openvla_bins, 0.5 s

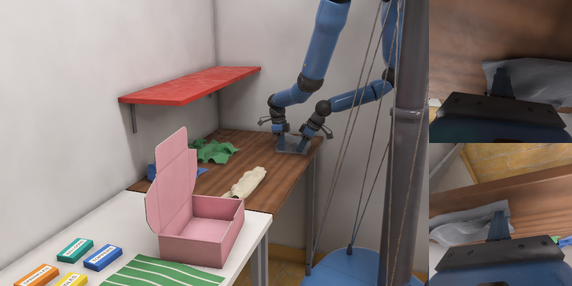R 396 28 1882, -38 80 46, -42 29 -86, 0. L 322 21 1927, 17 95 25, 42 -30 85, 0. Base. Camera 642, -5 -95 -31

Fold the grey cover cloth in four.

139 129 123 128 128 128 0 128 128 128 128 128 128 0 128 128 128
